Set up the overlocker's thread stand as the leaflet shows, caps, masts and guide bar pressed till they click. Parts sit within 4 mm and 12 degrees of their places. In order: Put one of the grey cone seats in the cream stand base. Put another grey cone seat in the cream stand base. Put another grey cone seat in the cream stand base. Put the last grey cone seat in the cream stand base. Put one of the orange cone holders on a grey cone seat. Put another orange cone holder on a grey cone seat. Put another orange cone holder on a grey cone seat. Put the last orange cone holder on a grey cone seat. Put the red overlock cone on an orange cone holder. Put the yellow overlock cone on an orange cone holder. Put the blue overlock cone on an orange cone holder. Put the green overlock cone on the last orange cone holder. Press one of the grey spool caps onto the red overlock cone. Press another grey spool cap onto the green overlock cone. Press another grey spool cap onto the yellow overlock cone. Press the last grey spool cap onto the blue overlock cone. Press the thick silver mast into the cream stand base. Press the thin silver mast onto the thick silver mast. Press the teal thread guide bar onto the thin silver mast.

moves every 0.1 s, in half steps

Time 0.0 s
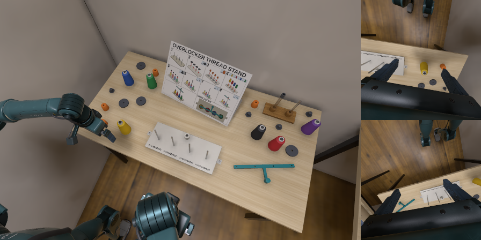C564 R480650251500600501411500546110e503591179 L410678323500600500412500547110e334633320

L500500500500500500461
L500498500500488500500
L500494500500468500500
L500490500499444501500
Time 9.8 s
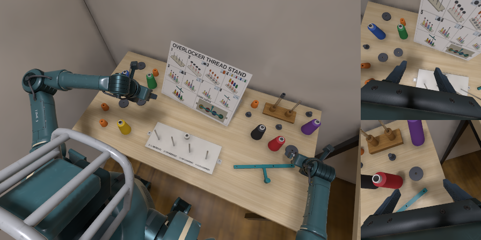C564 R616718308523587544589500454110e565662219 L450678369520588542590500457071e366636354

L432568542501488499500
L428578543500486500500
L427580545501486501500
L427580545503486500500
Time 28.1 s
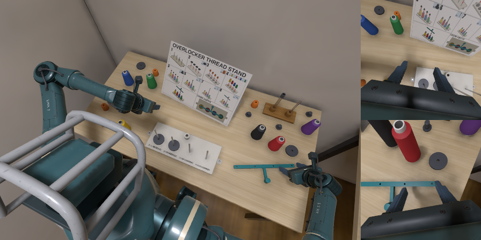C564 R607729302490586549598500521071e568662218 L454689362523587544589500453067e371639365

B545501501
B532500500
B514500500
hold
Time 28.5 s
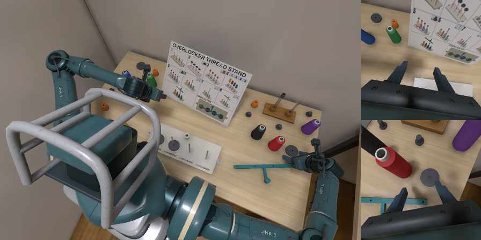C564 R613730315489587549598500521071e574662231 L461689375523587544589500454067e377639377

hold
hold
hold
hold
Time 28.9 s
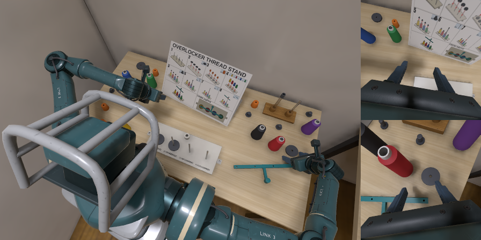C564 R613729314489587549598500521071e574662230 L460689374523587544589500454067e377639377

hold
R507490513
R515484527
R524490546
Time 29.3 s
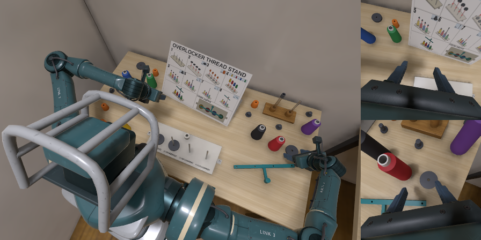C564 R614728317489586549598500521071e575663232 L460689374523587544589500454067e377639377

R528506553
R523520542
R514524523
R505520509
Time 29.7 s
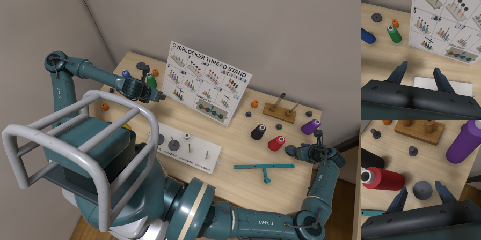C564 R619730325489586549598500522071e576667243 L460689374523587544589500454067e377639377

R503512503
R500506500
hold
R500500500
hold
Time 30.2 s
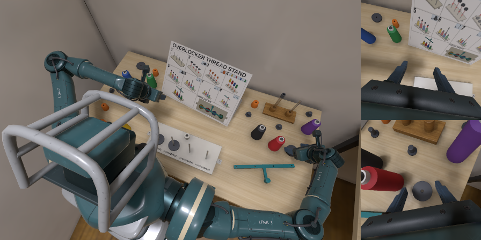C564 R619732325489586549598500521071e576668244 L460689374523587544589500454067e377639377

hold
R500500500
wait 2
R500514497
R499528496
R499530496
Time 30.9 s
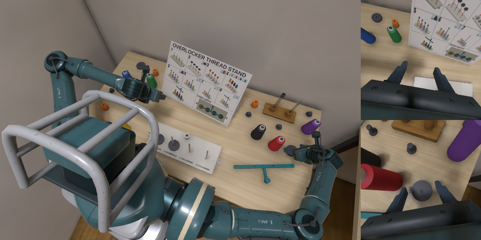C564 R619735325489586549598500521071e576669244 L460689374523587544589500454067e377639377

R499524499497500500460
R500512500499500499460
R500506500500500500460
R501502499500500500460
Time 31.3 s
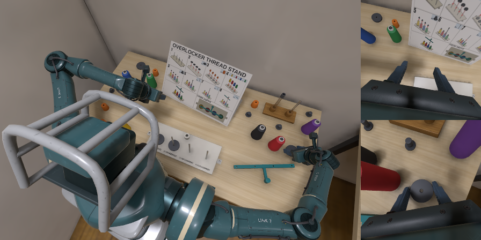C564 R619738325490587549598500521057e575670245 L460689374523587544589500454067e377639377

R500502500500500500490
R500502500500500500490
R500502500500500500490
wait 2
R500476500500496500500
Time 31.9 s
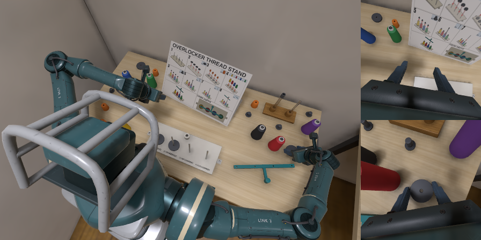C564 R619738325489587548598500522056e575670245 L460689374523587544589500454067e377639377

R500446500500494500500
R499414501500488500500
R494400500500482503500
R486394500500480503500
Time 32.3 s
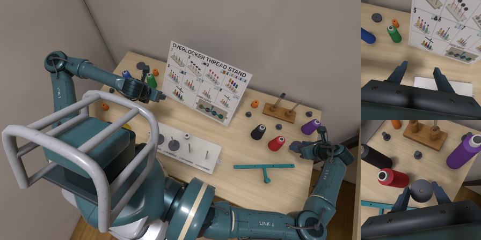C564 R618720325484587547595500531056e576665243 L460689374523587544589500454067e377639377

R475396499500480500500
R451406497500478500500
R431422494500478500500
R410446492501480501500
